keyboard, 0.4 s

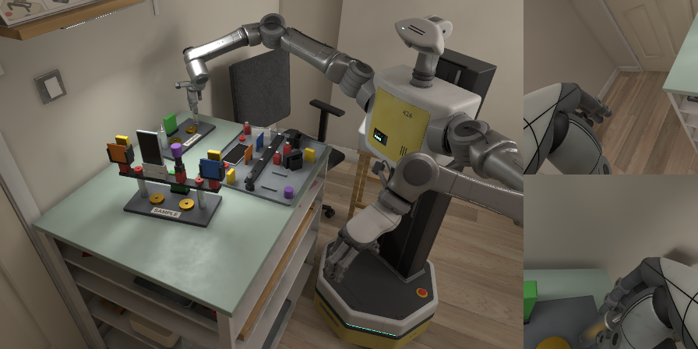R -294 773 1480, 0 100 -1, -32 1 95, 18, tips 16 32 134, 26 65 135, 7 67 135, -11 45 62. L 196 639 535, 0 100 0, 86 0 51, 104, tips 9 10 133, 25 -112 135, 6 -113 135, -11 -113 131. Base. Camera 872, 0 61 79, 100 0 0

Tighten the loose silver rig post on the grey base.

R> f1 e39 thumb -1 -17 6 index 2 9 2 middle 0 9 3 ring 0 -1 1
